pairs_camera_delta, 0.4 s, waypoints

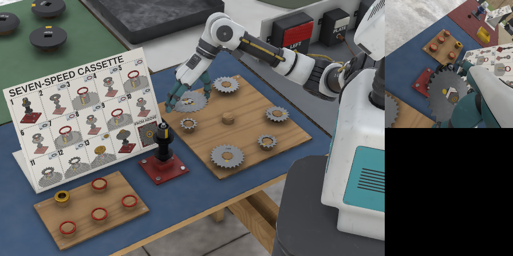R 3 -76 1803, 2 76 64, -81 39 -44, 96, tips 16 -1 124, 26 138 103, 4 126 121, -10 41 66, -21 39 60. Base. Camera 1296, 3 -76 -65

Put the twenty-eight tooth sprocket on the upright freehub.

position x=-58 y=+49 z=-40 rotation rx=-0.3 ry=+1.5 rz=+1.1 thumb thumb_x=-1 thumb_y=+3 thumb_z=+1 index index_x=+0 index_y=+0 index_z=+0 middle middle_x=+0 middle_y=-7 middle_z=+3 ring ring_x=+0 ring_y=+0 ring_z=+0 little little_x=+0 little_y=+0 little_z=+0 | base forward=+0 left=+0 turn_left=+0.0
